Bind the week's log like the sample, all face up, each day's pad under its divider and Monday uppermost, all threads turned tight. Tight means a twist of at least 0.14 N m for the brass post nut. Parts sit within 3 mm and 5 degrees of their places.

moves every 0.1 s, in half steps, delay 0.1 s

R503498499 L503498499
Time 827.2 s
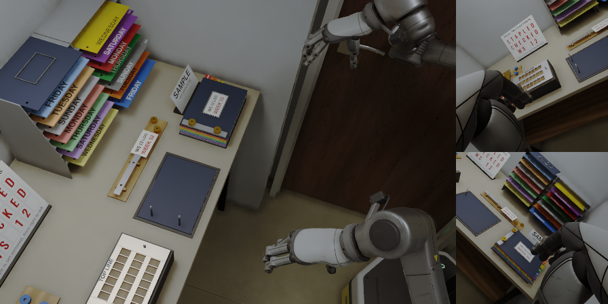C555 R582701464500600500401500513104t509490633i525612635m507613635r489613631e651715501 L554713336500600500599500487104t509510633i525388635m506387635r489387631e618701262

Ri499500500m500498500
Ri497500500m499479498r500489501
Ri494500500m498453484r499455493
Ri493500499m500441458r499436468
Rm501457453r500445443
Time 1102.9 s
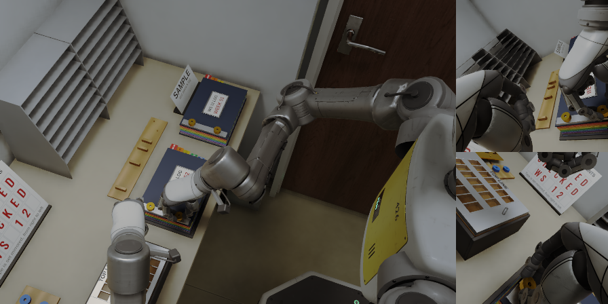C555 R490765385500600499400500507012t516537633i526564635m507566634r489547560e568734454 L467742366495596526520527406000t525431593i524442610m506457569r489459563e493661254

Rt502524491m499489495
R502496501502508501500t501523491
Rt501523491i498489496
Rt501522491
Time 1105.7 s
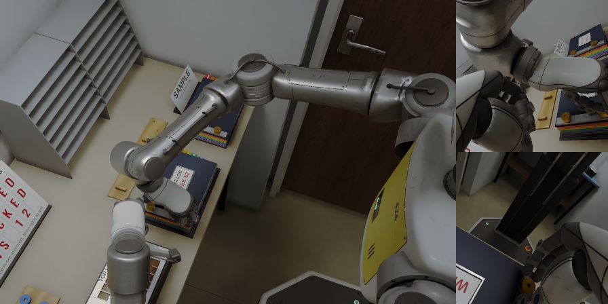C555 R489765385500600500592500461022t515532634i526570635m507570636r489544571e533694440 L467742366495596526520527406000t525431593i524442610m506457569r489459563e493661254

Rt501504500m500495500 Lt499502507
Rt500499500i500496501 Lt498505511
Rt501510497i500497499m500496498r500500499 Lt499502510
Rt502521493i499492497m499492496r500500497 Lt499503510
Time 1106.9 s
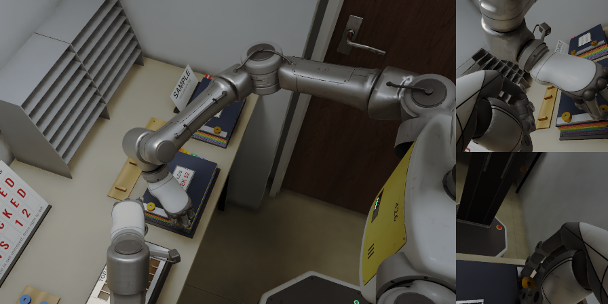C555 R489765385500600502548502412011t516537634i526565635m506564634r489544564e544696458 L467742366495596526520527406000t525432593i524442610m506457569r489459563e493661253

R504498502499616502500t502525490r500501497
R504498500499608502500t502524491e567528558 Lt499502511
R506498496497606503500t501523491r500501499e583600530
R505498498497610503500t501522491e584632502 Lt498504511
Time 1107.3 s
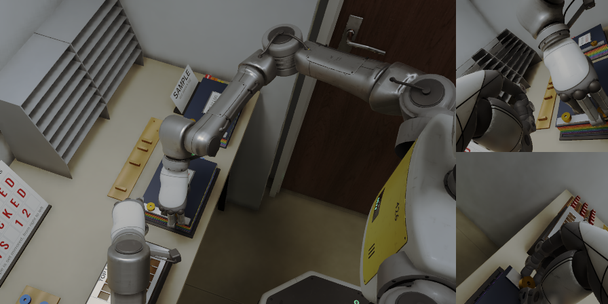C555 R490765385501600503478503403011t516538633i526566635m506564634r489546561e554697469 L467742366495596526520527406000t525432593i524442610m506457569r489459563e493661253

R503498497498616504500t501523491m500491496 Lt498505511
R503498497500620504500t501522492i497490496
R502496496500622504500t501521492
R500498496501622503500t501521492
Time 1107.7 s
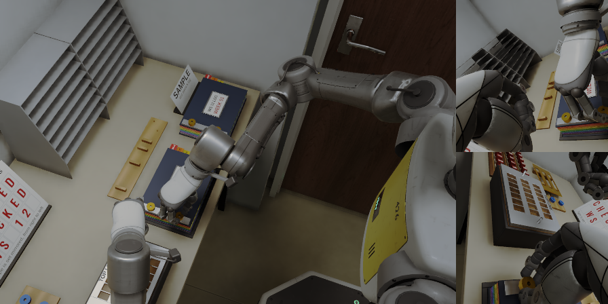C555 R490765385501600501414501450011t516537634i526566635m506564634r489546561e568723465 L467742366495596526520527406000t525432594i524442610m506457569r489459563e493661254

R501496498501608503500t501522491i498489496e481562410
R501496498501586503500t501524491
R500496500501556503500t501524491i498488496m500490496
Rt501525490
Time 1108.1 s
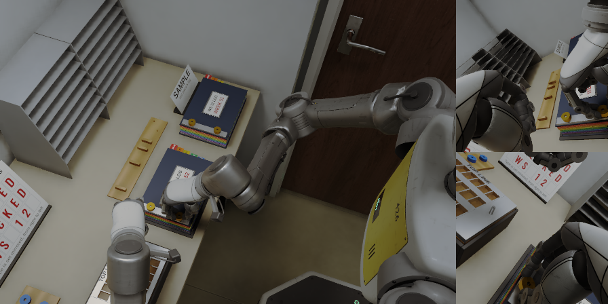C555 R490765385500600500403500523011t516537634i525565634m506564634r489546561e567738447 L467742366495596526520527406000t525432593i524442610m506457569r489459563e493662254

R500496500502506501500t501525490
Rt501524490
Rt500522491i498489496m500491495
R500496500500496500500t500511496i499495498m500496498 Lt499501509
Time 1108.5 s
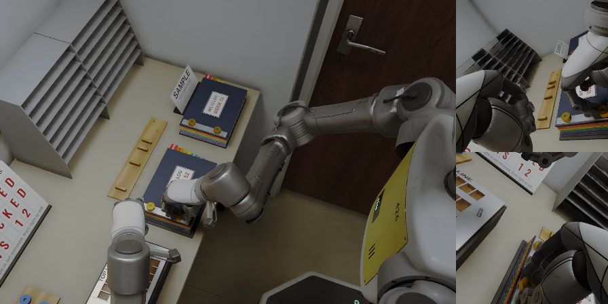C555 R490765385500600500406500534011t516537634i525565635m506564634r489546561e566740444 L467742366495596526520527406000t525432594i524442610m506457569r489459563e493661254

R500494500500490500500t500501500i500501500m500500501
R500492500500460500500t500499500m500501500e501470546 Lt499503510
R502492501500416500500i500501500m500501500e507442587 Lt499501507
R504494502500388500500t500501499i500501500m500501499e510420606 Lt499502507
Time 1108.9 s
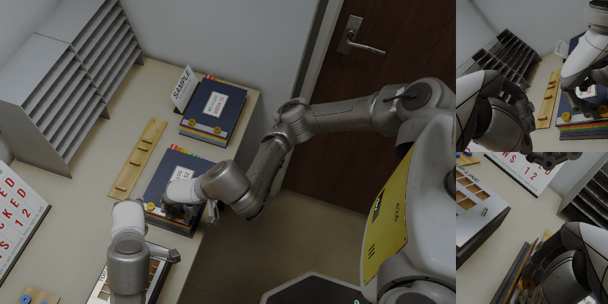C555 R490765385500600501402500522015t516534634i525566635m506565635r489546561e567737448 L467742366495596526520527406000t525431594i524442610m506457569r489459563e493661254

R504494502498378499500t500500499i500502500m500501499
R504496502496378498500t500499499i500503500m500502499
R502496501496382498500t500498500m500502500
R501496503496386500500i500501500m500502500
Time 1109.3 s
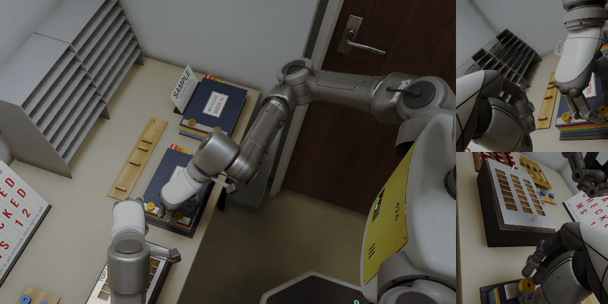C555 R490765385501600502426502433019t516534633i525569635m506568634r489546561e564712469 L467742366495596526520527406000t525431593i524442610m506457569r489459563e493661254

R498494504496392498500i500499500e437404496
R498494504498392499500i500499500r500498505 Lt498505511
R501494498499386497500t500499501i500500501m500501501r500499506 Lt499502510
R502494496497380497500r500499505 Lt499503510
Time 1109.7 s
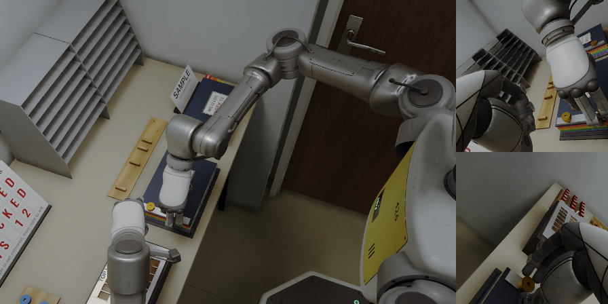C555 R489765386499600502496502400021t516532634i525569635m506569634r489545563e551697465 L467742366495596526520527406000t525431593i524442610m506457569r489459563e493661254

R502496494497378497500 Lt499501507
R503498497499380497500r500499503
R503500497501386498500r500499504
R505500498503404499500i500501500e447486409
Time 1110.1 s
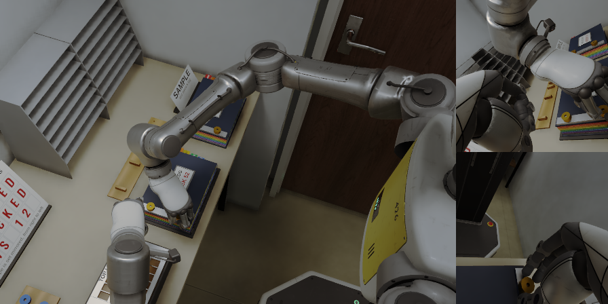C555 R489765385499600499574500433022t515531634i525570636m506570635r489544568e537696446 L467742366495596526520527406000t525431593i524442610m506457569r489459563e493661254

R504500500503446499500r500500502
R504498502503482499500r500500501
Rr500500501 Lt499501510
Lt499501508
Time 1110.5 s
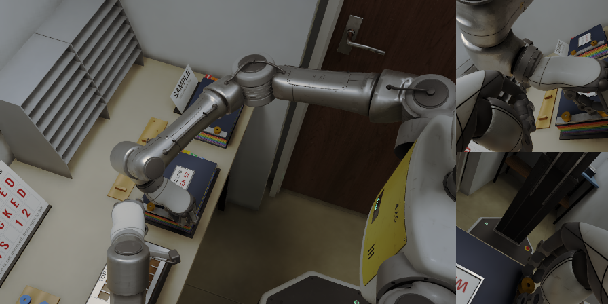C555 R489765385500600500592500461023t515531634i525571636m506570635r489544570e533695440 L467742366495596526520527406000t525432593i524442610m506457569r489459563e493661254

Rt501503500i500496500m501498500 Lt499502508
Rt501506500i500494500m501495500 Lt499503511
Ri500494500
Rt500501500i500498500m500499500
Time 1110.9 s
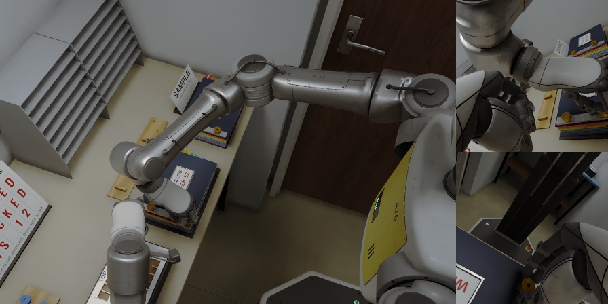C555 R489765385500600500592500461018t516533635i525568636m507568635r489544571e533694440 L467742366495596526520527406000t525432593i524442610m506457569r489459563e493661254

Rt501509497i499495498m499498498r500500499
Rt502519493i499491496m499494496r500500497
R504500502500506500500t502523492i498489496m499492496 Lt498505510
R504498502500530500500t502525490i498488495m500491496r500500497
R504498502500560500500t502526489i498487495r500500497 Lt499501506
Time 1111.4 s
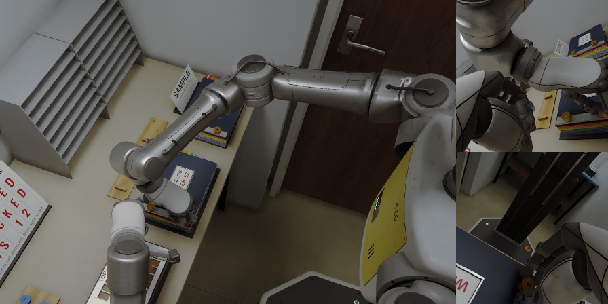C555 R489765385500600501590500457013t516536634i526566635m506564633r489544568e534695442 L467742366495596526520527406000t525431594i524442610m506457569r489459563e493661254

R504498502499590502500t503527490i498486495m500491497r500500497e542512571 Lt499501507
R506498502499610502500t502526489r500500497 Lt499502508
R506498502497620501500t502526490m499490496r500501497 Lt499502507
R504498502497620501500t502525490m499491496r500501497
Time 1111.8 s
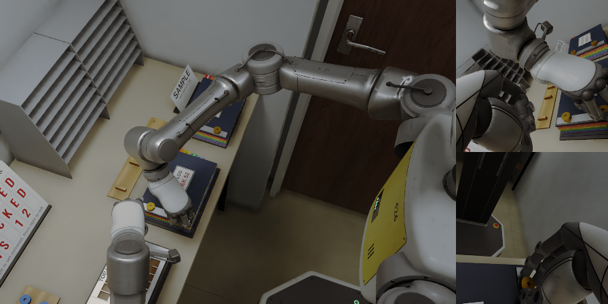C555 R489765385500600502553502415012t516537634i526565635m507564634r489544565e542697454 L467742366495596526520527406000t525431593i524442610m506457569r489459563e493661254

R504498502499614502500t502523491i497487495r500501497 Lt498505511
R504498500499608502500t502522492i497488496m500492497e563526552 Lt499501510
R503498497497606503500t501521492r500501498 Lt499502511
R503498497497606503500t501521492e563590509 Lt498504511
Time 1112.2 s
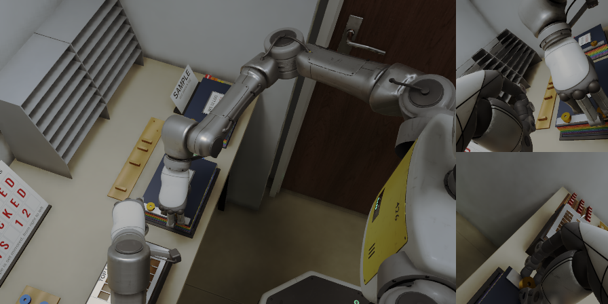C555 R490765385501600502474502404011t516537634i526565635m506564634r489545562e556700469 L467742366495596526520527406000t525432593i524442610m506457569r489459563e493661253

R503498497498610504500t501521492r500501499 Lt498505511
R503498497499618502500t501520493 Lt499502509
R502498496501620503500t501519493i498489496m500493497 Lt499502507
R501498498501620503500t501519493
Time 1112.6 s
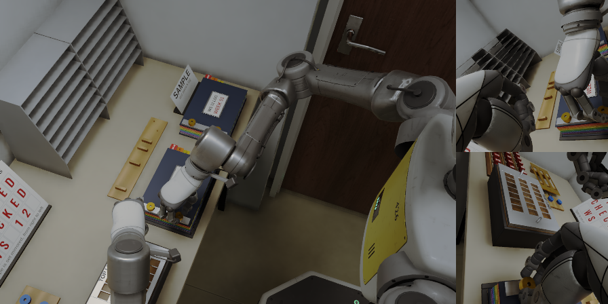C555 R490765385502600500408501461011t516537634i526565635m506564634r489546560e568726462 L467742366495596526520527406000t525431593i524442610m506457569r489459563e493661254

R501498498501606503500t501519493
R501498498501586503500t501519493
R500496500504552502500t501520493
R502496501504522502500t501520492 Lt499501508
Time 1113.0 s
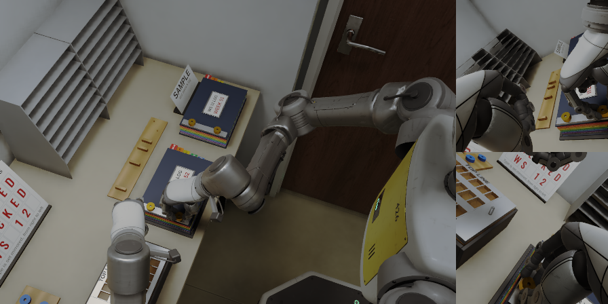C555 R490765385500600499403501524012t516537634i526565635m506564634r489546560e567737448 L467742366495596526520527406000t525431593i524442609m506457569r489459563e493661254

Rt501521492i497489496
Rt501520492 Lt499502510
R502496501500500500500t500519493 Lt499503511
R502496501500496500500t500509498i499495499m500497499e494490508 Lt498504509
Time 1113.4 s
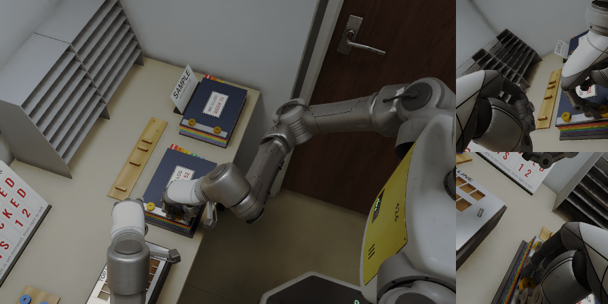C555 R490765385500600501406500534012t516537634i526565635m506564634r489546560e566739445 L467742366495596526520527406000t525431593i524442609m506457569r489459563e493661254

R502494501500490500500t500499500i501500500m500501500 Lt498505510
R502494501500456500500i501500500 Lt498505511
R501494503500412500500i500501500m500501500 Lt499501508
R503494503498386499500t500500499m500501500
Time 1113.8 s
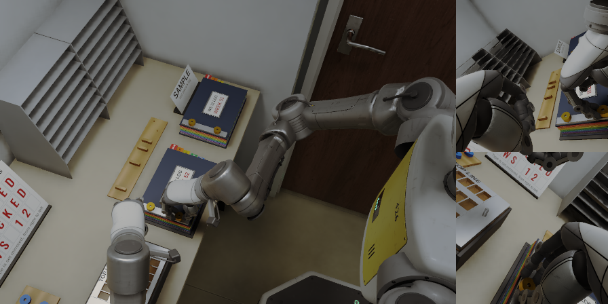C555 R490765385500600501402500521015t516535634i526566635m506566635r489546560e566736449 L467742366495596526520527406000t525431593i524442609m506457569r489459563e493661254

R503496503498378499500t500499500i500503500m500502500e499398597 Lt499502510
R502496501496378498500t500498500i500503500m500503500 Lt499503511
R501496503496382498500 Lt499503509
R501496503496386498500m500501500r500500501e443380522
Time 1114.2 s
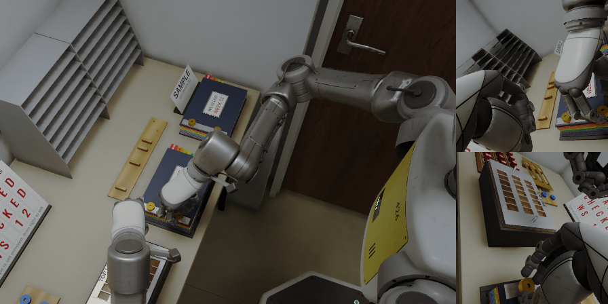C555 R490765385500600502427502431019t516533634i526569635m506568635r489546560e563710470 L467742366495596526520527406000t525431594i524442611m506457569r489459563e493661254

R498496504498392499500t500499500i500501500r500498505
R499496502498392499500t500499500m501501500r500497507
R501494498497386497500r500498507
R503494497497380497500r500500505 Lt498505510
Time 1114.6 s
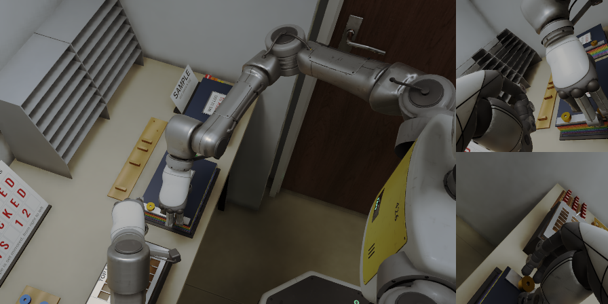C555 R489765386499600502488502401021t516532634i526570636m506569635r489544565e553696468 L467742366495596526520527406000t525432594i524442610m506457569r489459563e493661254

R502494494499378497500r500500503
R502498496501378498500r500500502
R503502497502386496500m500500501
R505502498502408496500r500500501
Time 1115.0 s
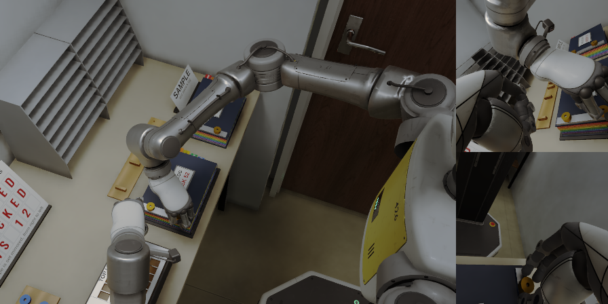C555 R489765385499600500568501427022t515532634i526570636m507570635r489543570e539695450 L467742366495596526520527406000t525432594i524442610m506457569r489459563e493661254

R504500500501450498500r500500501
R504498502503484499500
hold
hold
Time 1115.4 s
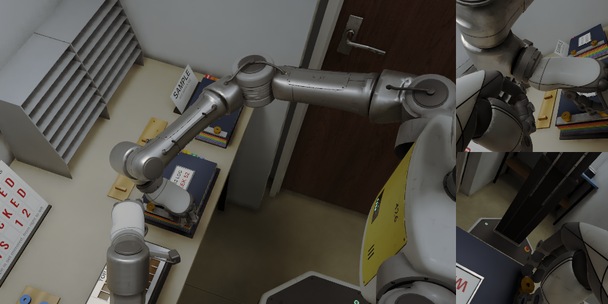C555 R489765385500600500592500461022t515532634i526570636m507570636r489543571e533695439 L467742366495596526520527406000t525432594i524443610m506457569r489459563e493661254

Rt500501501i499497500m500496500
Rt501503501i499495500m500494500
Ri500495500
Ri500498500m500499500
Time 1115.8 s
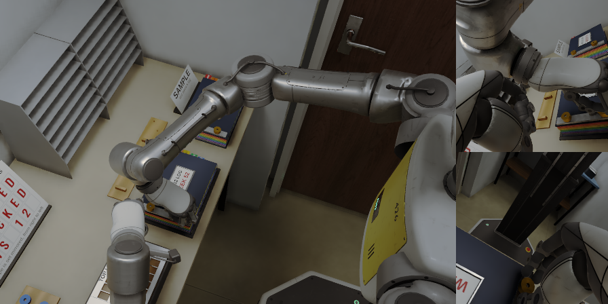C555 R489765385500600500592500461017t516533635i525567636m507566636r489543571e533695439 L467742366495596526520527406000t525432594i524443610m506457569r489459563e493661254

Rt501510497i499496498m500496498r500500499
Rt502520493i498491497m500492496r500500497
R504500502500510500500t502523491i498489496m499490495 Lt499500507
R504498502499534502500t502523491m499490495r500500497e510500524 Lt498504510
R505498504499564502500t502523492i498488496r500500497 Lt499500508
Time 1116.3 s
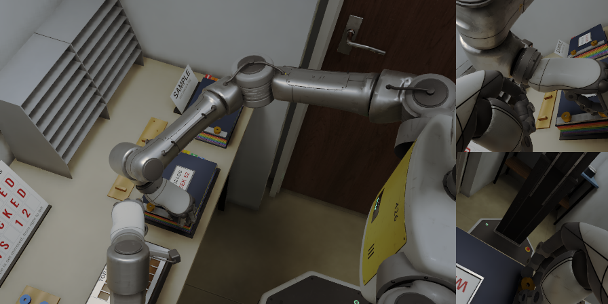C555 R489765385501600501590500456012t516536634i525565635m506563634r489544568e534695442 L467742366495596526520527406000t525432593i524443610m506457569r489459563e493661254

R505498504499592502500t502525490i498487495m500490495r500500497 Lt499502508
R505498504499610502500t502525490r500500497e560512592 Lt499503509
R505498504499620502500t502524491m500491496r500501497
R505498504497620501500t502523491i498488496r500501497 Lt499501507
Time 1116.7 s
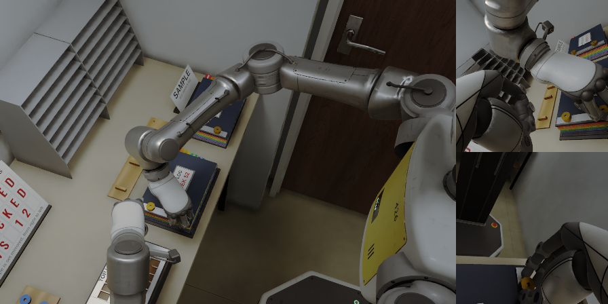C555 R489765385500600502542502409012t516536634i525566635m507563634r489544565e545696459 L467742366495596526520527406000t525432594i524443610m506457569r489459563e493661253

R506498502497616501500t502523492r500501497 Lt499502508
R506498500497610501500t501522492e575558548 Lt499503509
R505498498497610503500t501522492r500501498e583610519
R505498498498614504500t501521492i499488496m500491496 Lt499501508
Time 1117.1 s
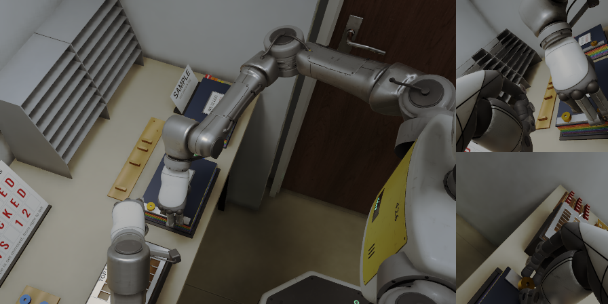C555 R489765385501600502471502404012t516536634i525566635m507564635r489545562e556700469 L467742366495596526520527406000t525432593i524443610m506457569r489459563e493661253

R505498498498618504500t501520493i499489496m500492497r500502499e558624464 Lt499501509
R503498497500620504500t501519493 Lt499502508
R502498496501622503500t501519493
R502498496501618503500t501518494i498490497m499492497
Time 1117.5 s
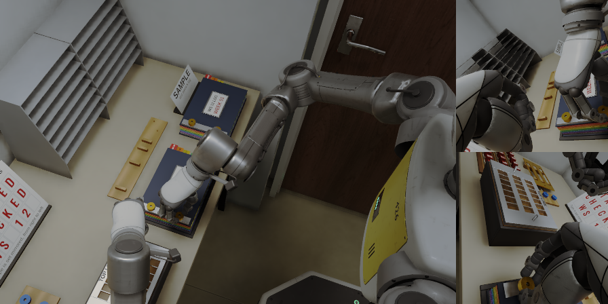C555 R490765385501600500410501457012t516536634i526565635m507564635r489547560e569726463 L467742366495596526520527406000t525431594i524442610m506457569r489459563e493662254

R502498496501600503500t501519494m499493497e480554412
R502498496501576503500t501520493
R502496496502542501500t501520493 Lt499501509
R501498498502516501500t501519493i498491497 Lt499502508
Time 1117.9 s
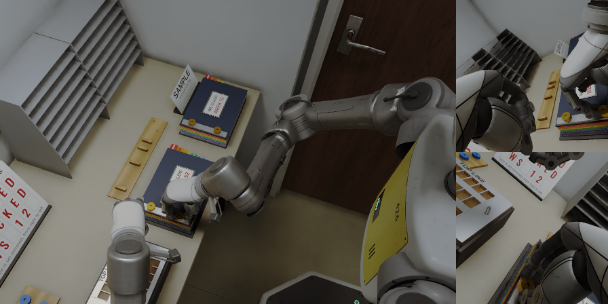C555 R490765385500600499405500531012t516535634i526565635m507563635r489547560e567740444 L467742366495596526520527406000t525432593i524442610m506457569r489459563e493661254

Rt501518494
R503496499t501519494m500494497 Lt499503508
R503496499500498500500t500514496i498493498m500495498 Lt499502510
R501496498500494500500t500505499i499497499m500498499e494490510
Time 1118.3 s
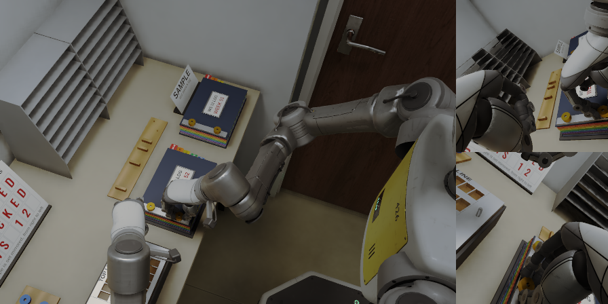C555 R490765385500600500406500534012t516536634i526565635m507563635r489547560e567740443 L467742366495596526520527406000t525432593i524442610m506457569r489459563e493661254

R501494498500482500500t500499500i501500500m499500500
R503494499500442500500i501501500m500501500 Lt499504509
R503494499500402500500t500500499
R504496502498382499500t500499500i500502500m501501500e508414605
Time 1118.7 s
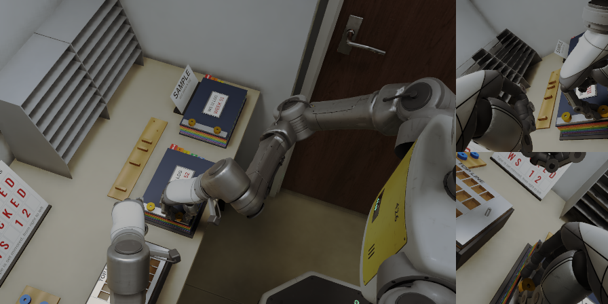C555 R490765385500600501401500515015t516534634i526566635m506565635r489547560e567736449 L467742366495596526520527406000t525431594i524442610m506457569r489459563e493661254

R503496503498380499500t500497500i500503500m500502500
R503496503496380498500t499497500i500503500m500503499 Lt499501507
R502496501496382498500t500498500
R499494502496388498500 Lt499502508
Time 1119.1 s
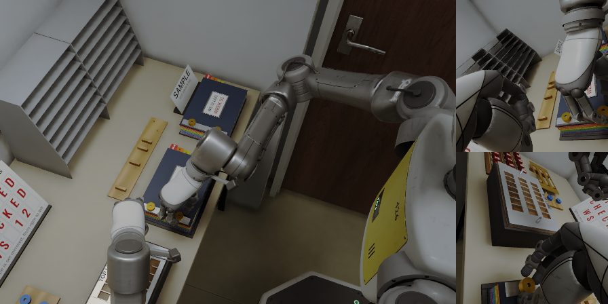C555 R490765385501600502424502435020t515531634i526569635m506568635r489547560e565716468 L467742366495596526520527406000t525432594i524442610m506457569r489459563e493661254

R498494504496392498500e435416484 Lt498505510
R499494502496392498500m500501501r500498504 Lt499501509
R501496498498384499500i499501500r500499505 Lt499501509
R502494496499380497500r500499506 Lt499504509
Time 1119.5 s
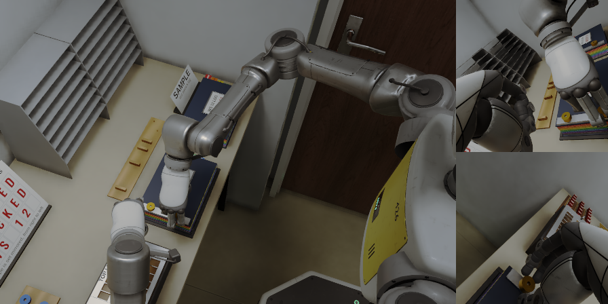C555 R490765386499600502494502400022t515531634i526570635m506569635r489546561e553698467 L467742366495596526520527406000t525432594i524443610m506457569r489459563e493661254

R503496497500376496500r500499505 Lt499502507
R503498497499380497500m500501500r500498505
R503502497501388498500r500498504e439486397
R503500499503420499500r500499503 Lt499502508
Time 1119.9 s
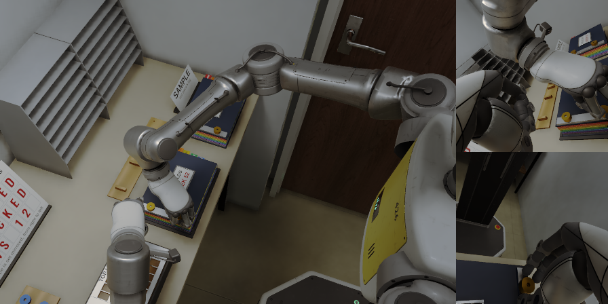C555 R489765385499600499573500431023t515531634i525570635m506570635r489544568e538697449 L467742366495596526520527406000t525431593i524443610m506457569r489459563e493661254

R502498501503462499500 Lt498505510
Lt499501509
hold
Lt499503509
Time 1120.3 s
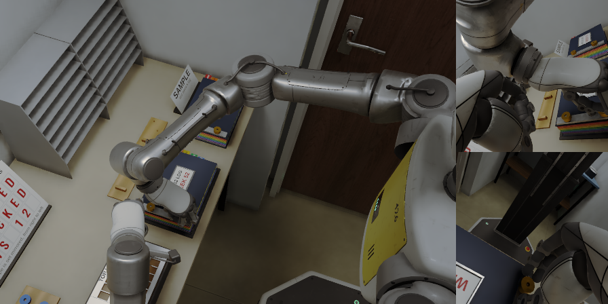C555 R489765385500600500592500461024t515531634i525570635m507571635r489543571e533695440 L467742366495596526520527406000t525431593i524442610m506457569r489459563e493661254

Rt501503500i500496500m500496500 Lt498505510
Rt501504500i500495500m500495500 Lt498505511
Rt501504500i500495500m500495500 Lt499501508
R504498502t501504500i500496500m500496500
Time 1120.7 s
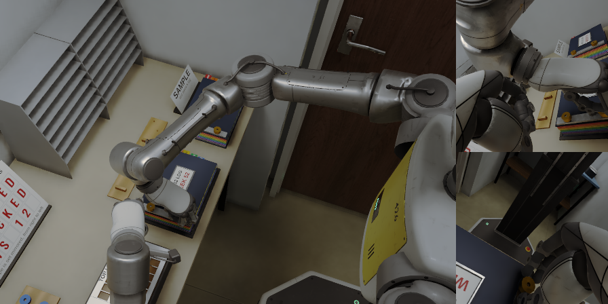C555 R489765385500600500592500461019t516533634i526568636m507568635r489543571e533695439 L467742366495596526520527406000t525431594i524443610m506457569r489459563e493661254

Rt499500500i500499500m500499500 Lt499502510
Rt501511497i499494498m500495497r500500499 Lt499503510
Rt502521492i498490496m500490495r500500497 Lt499503508
Rt503526490i498487495m500488494 Lt499502509
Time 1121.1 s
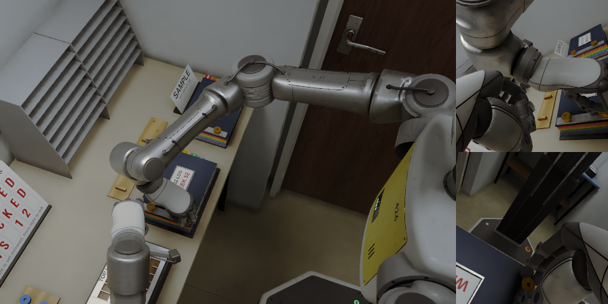C555 R489765385500600500592500461013t516535634i526565635m507565635r489543570e533695439 L467742366495596526520527406000t525431594i524442611m506457569r489459563e493661254

R504498502500516500500t502525490r500500497 Lt499503508
R504498502500542500500t502525490i498486495m499487494r500500497
R506498502500574500500t502525490r500500497
R506498502500600500500t502525490r500500497e549512581 Lt499503510
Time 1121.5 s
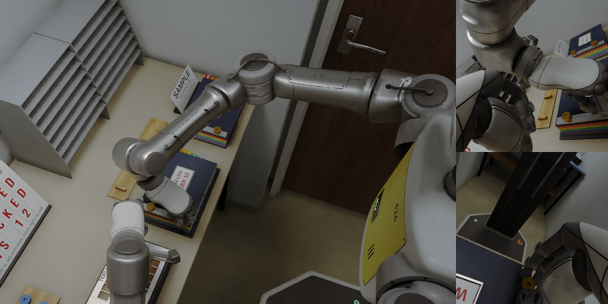C555 R489765385500600501583500444011t516537633i527564635m507564634r489543566e535696442 L467742366495596526520527406000t525432594i524442610m506457569r489459563e493661254

R506498502499616502500t502524491i497488496m500490496r500501497
R506498502499620502500t502523491r500501497 Lt499502510
R504498502499618502500t502522492i497489496m500491496r500501497 Lt499503508
R504500502499614502500t502520493i497490496m499491496r500501498 Lt499503510
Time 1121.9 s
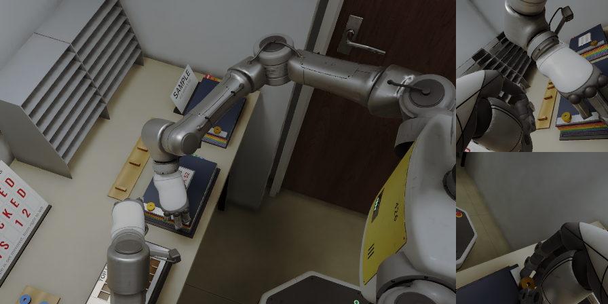C555 R489765385501600502504502400011t516537633i527564635m507564635r489544562e550698464 L467742366495596526520527406000t525431594i524442610m506457569r489459563e493661253

R504498500497610503500t501517494m499492497e570546546 Lt498505510
R504498500497608503500t501516494i497490496m500493497r500501499
R504498500498610504500t501517494i498490497r499501499
R503498497498614504500t501518494 Lt499501508
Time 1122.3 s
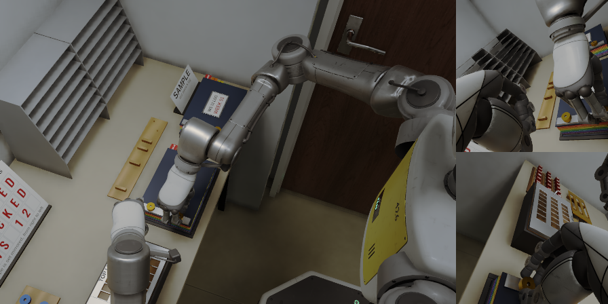C555 R490765385502600501439502421012t516537633i526565635m506564635r489545561e561706470 L467742366495596526520527406000t525432594i524442610m506457569r489459563e493661253

R503498497500618504500t502520493i498488496m499491496r500501499 Lt499501509
R503498497501620503500t502520493i497489496m499491496 Lt499502510
R502498496501616503500t501519493 Lt499501506
R501498498501596503500t501519493
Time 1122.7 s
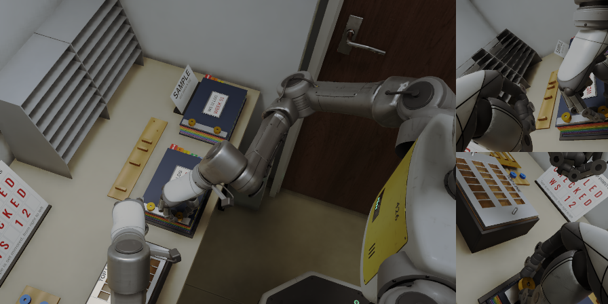C555 R490765385501600500400501502011t516536634i526564635m506564635r489547560e567733455 L467742366495596526520527406000t525431594i524442610m506457569r489459563e493661254

R501498498503570503500t501519493m500493497 Lt499502507
R503496499504536502500t501519493
R502496501502512501500t501520493
Rt501520493m500492497
